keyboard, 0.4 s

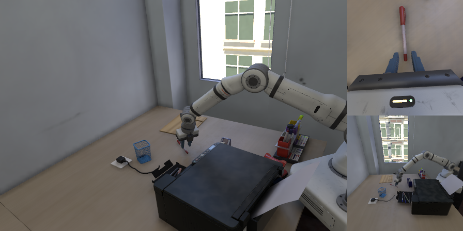R -2 737 1180, -12 94 32, 93 0 36, 30. Base. Camera 785, -4 43 90, 100 9 0

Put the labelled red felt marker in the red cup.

> f3
